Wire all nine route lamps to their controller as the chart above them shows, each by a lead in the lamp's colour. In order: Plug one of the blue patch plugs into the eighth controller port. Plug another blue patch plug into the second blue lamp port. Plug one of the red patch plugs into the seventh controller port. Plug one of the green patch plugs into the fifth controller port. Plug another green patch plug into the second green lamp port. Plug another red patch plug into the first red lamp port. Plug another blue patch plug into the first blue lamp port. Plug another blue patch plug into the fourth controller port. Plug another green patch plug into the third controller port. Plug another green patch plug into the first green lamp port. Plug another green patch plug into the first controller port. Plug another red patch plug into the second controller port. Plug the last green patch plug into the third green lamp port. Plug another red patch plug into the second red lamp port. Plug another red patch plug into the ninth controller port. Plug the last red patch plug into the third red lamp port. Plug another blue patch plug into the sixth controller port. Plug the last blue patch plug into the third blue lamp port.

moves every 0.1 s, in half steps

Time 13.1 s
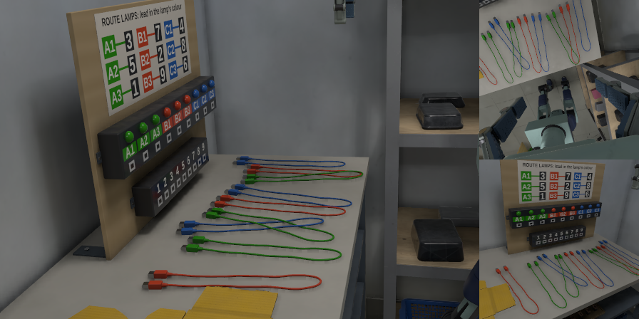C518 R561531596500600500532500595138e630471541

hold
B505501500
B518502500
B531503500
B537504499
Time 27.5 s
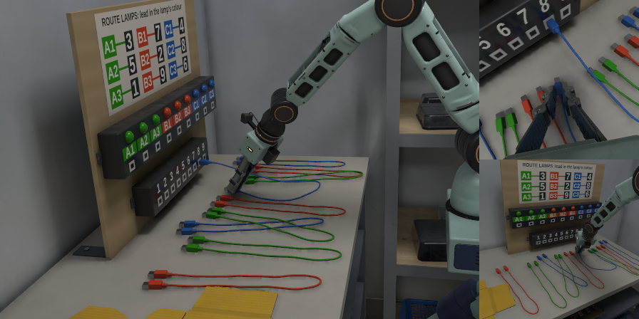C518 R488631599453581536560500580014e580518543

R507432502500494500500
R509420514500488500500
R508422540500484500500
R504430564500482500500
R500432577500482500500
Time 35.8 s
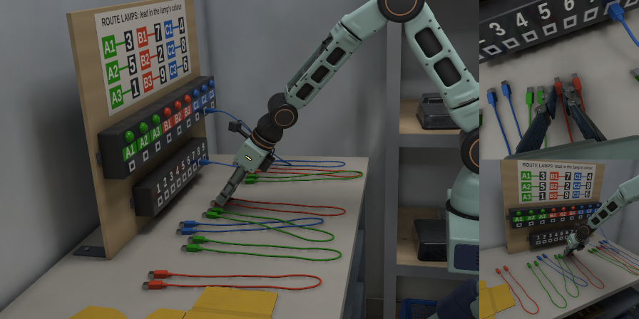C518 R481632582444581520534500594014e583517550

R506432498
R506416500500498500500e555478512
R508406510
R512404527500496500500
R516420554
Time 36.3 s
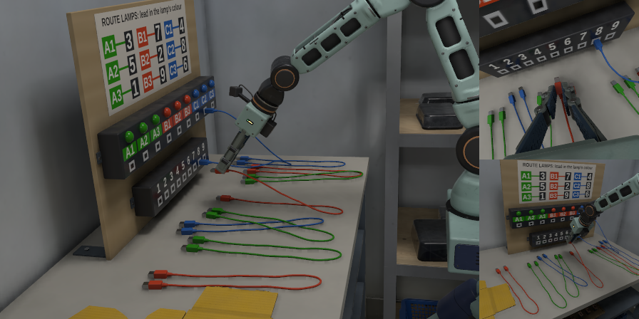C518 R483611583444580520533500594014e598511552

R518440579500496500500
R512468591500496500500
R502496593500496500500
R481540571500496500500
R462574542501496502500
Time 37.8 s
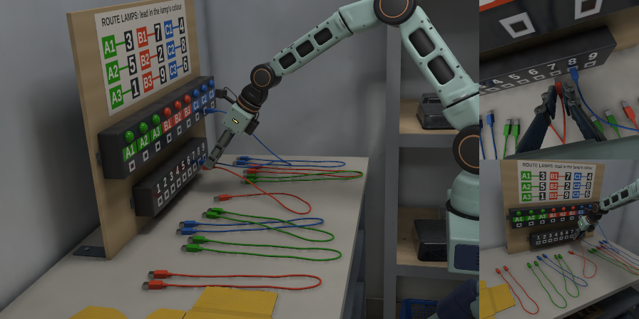C518 R472618611443581516527500596014e586523572

R479502506
R479502506
R479498506
R475500507
R473500508
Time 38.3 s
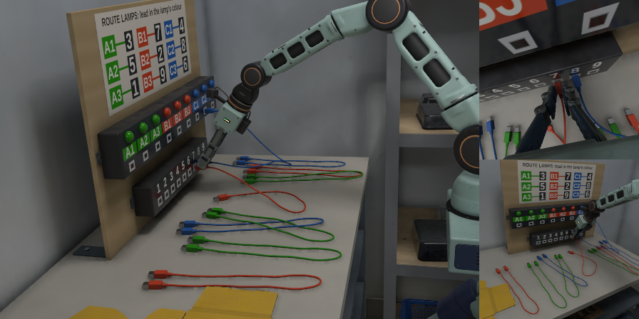C518 R468618612445582516527500596014e582526573

R469500509
R475500507
R477500506
R485500506
R494500502
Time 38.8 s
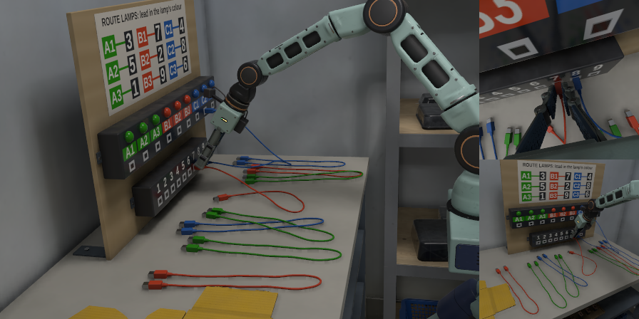C518 R467618612446583515527500596014e580527573

R494500502
hold
hold
R494500502501500502513
hold
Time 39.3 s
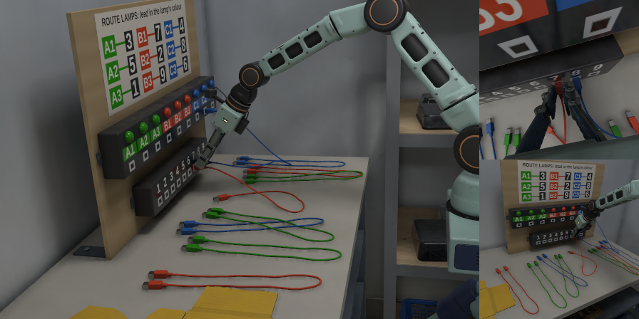C518 R466618613444582516527500596017e581526573

hold
hold
R506492493
R520478484
R530476466501502502500
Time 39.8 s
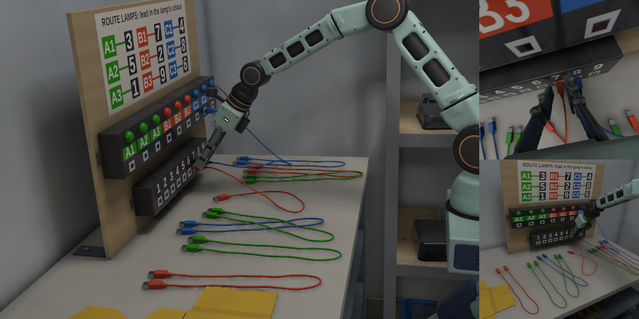C518 R467617612444581516527500596027e583524572

R536490440500506500500
R539506420500508500500
R540508406500506500500
R543508403500506500500
R543510403502508499500
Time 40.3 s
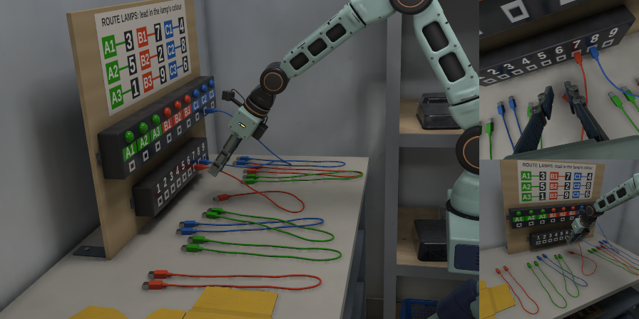C518 R479616590444580519533500594027e591515555

R543512403502508499500
R541510408499506498500
R530514425497506499500
R513520453
R500520477
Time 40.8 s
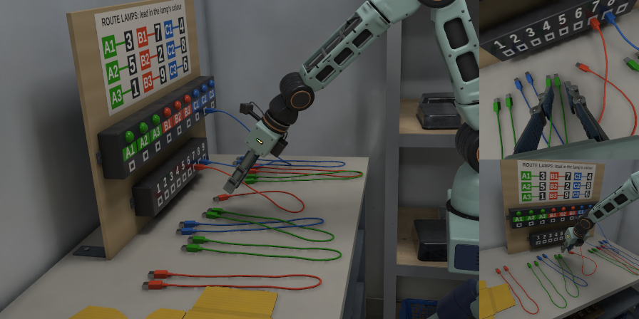C518 R488620568445580523538500592027e595511539

R499510492
hold
hold
hold
R480508509500500500496
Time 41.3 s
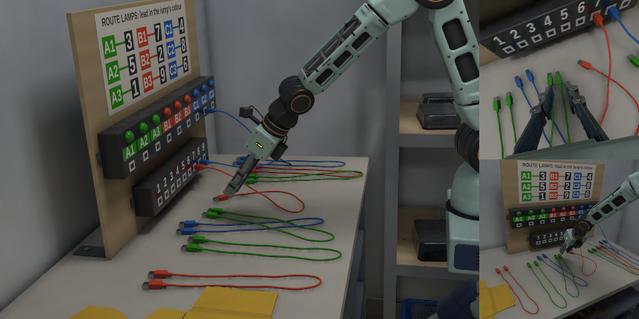C518 R488621567445581522538500592027e595511538

R458514520
R443520525
R442520528
R446524526
R454528521
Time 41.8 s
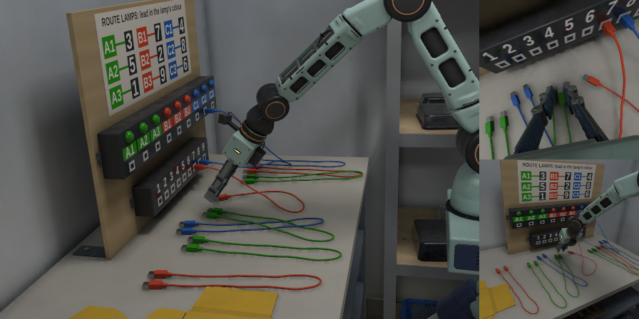C518 R474626573446581522538500592023e581517543

R469532514
R482534509
R499524503
R513514495
R522504490
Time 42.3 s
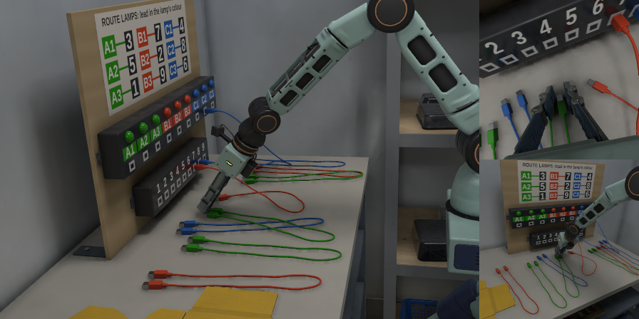C518 R470633575445581522538500592023e575521544

R526502488
R524500489
R526500488
R524500489
R522500490
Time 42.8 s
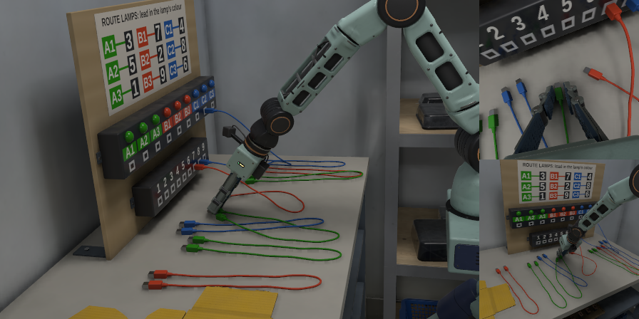C518 R477633572445580522538500592023e579518540

R513502495
R504500499
hold
hold
R500500500500502500477
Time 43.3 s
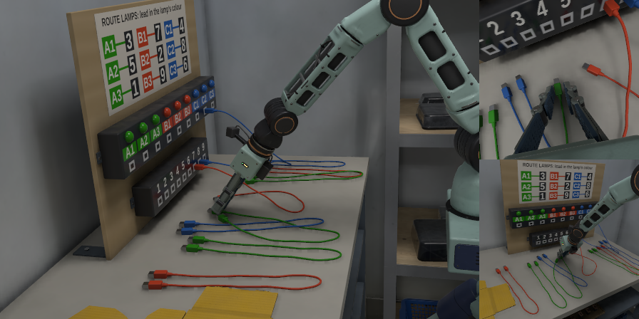C518 R479633571445581522538500592023e580518539

hold
hold
hold
hold
hold
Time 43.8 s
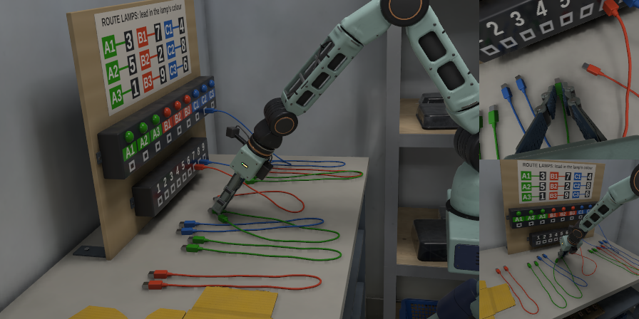C518 R479633571445581523539500592014e580518538

R502488499
R506466498502498499500
R506446504500496500500e541480530
R502434518500492500500
R496440548499490498500
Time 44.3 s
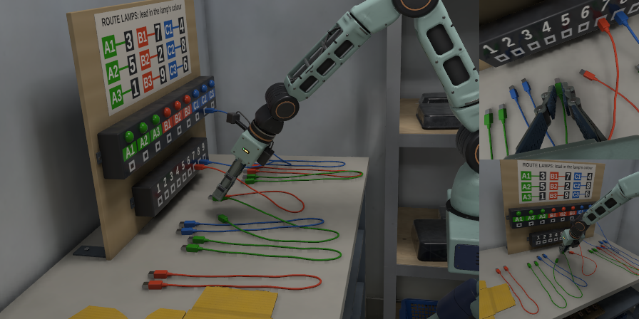C518 R480623573445580522536499593014e588514543

R486462578499490498500
R467486585498490501500
R451496565499490503500
R449498540501492502500
R457498522
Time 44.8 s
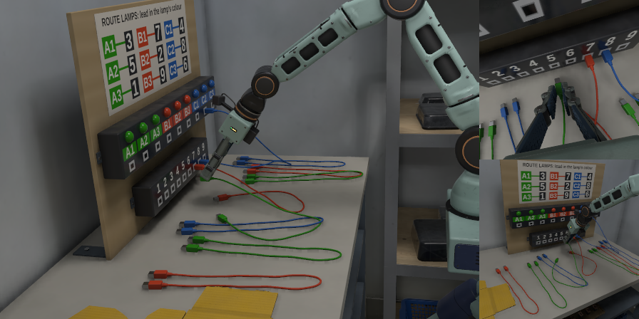C518 R471618590444581516527500596014e585519561

R472498510
R486498503
R498500501
hold
hold
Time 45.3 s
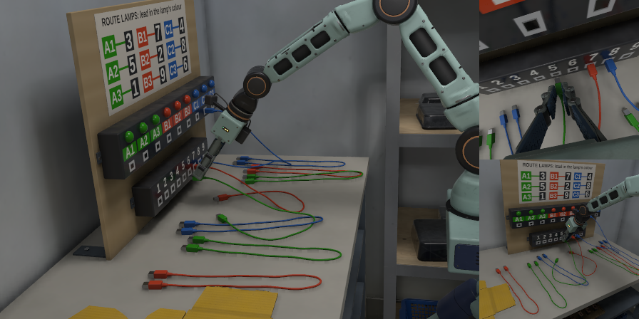C518 R467617592443581516527500596014e583521562

hold
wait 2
R491500503
R482500504
R479502506
R479500506
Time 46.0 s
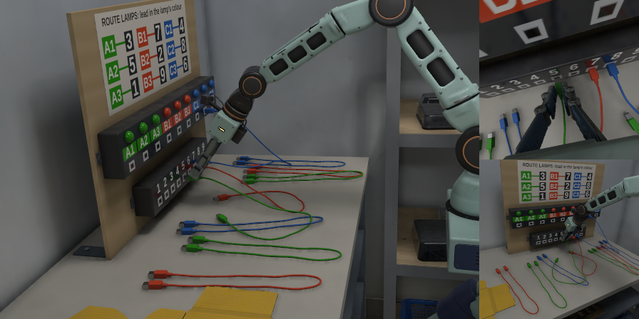C518 R464617592443581516527500596014e580522562

R479500506
R475500507
R473500508501502502500
R469500509
hold
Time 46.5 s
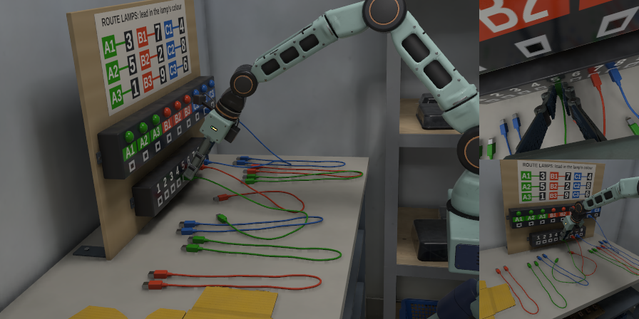C518 R461617593446582516528500596014e577525563

hold
R487500505
R494500502
R496500501
hold
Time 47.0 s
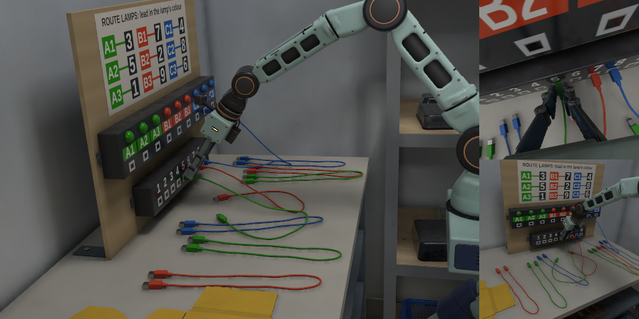C518 R461618593444581517528500596014e577524563

hold
R494498502501500502513
hold
hold
hold
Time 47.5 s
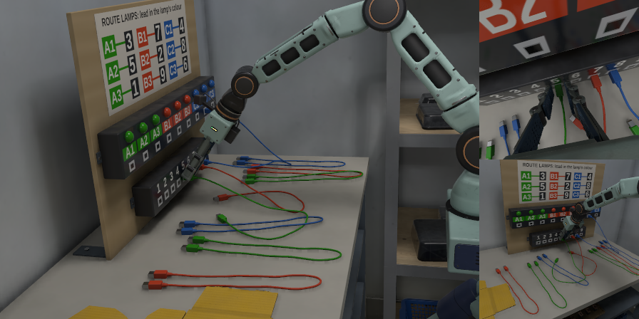C518 R460617594444581517528500596027e577524563

hold
hold
R506490498
R517474494
R531458485501506502500
R542450474501516502500
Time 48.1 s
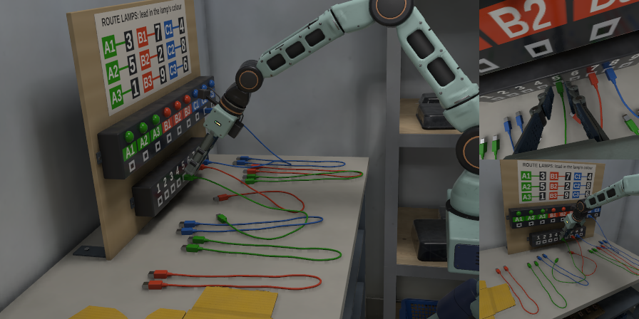C518 R464612592443580518530500595027e582521560

R544456452501524502500
R541472425501530502500
R539484409503530501500
R539486403503530501500
R540484405503530503500
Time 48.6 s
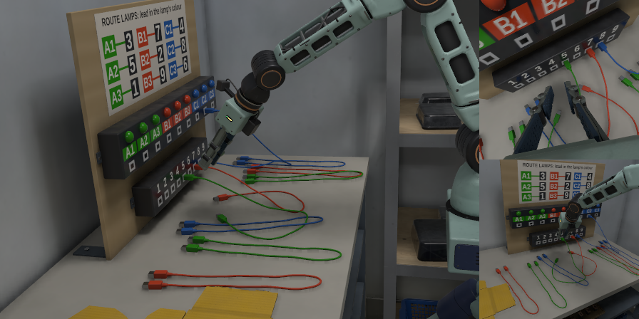C518 R475604571447578533553500585027e591512539

R540486405503532503500
R540486405503532501500e513496465
R538490405503532501500
R531508421503534501500
R522540443503534501500
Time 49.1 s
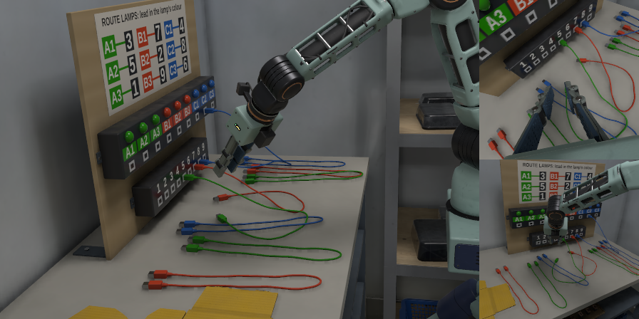C518 R486602547457576549576501565027e594512528

R509570473504534500500
R499586503504532500500
R491578516503522501500
R492556520501512502500
R495530515
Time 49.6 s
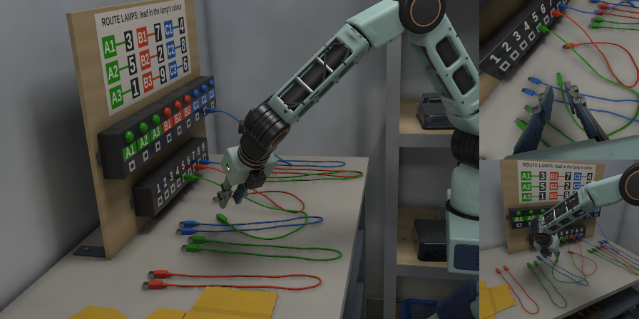C518 R486621546470574560589500545027e579520520

R498512507
hold
hold
R492516514
R485534529499502498500
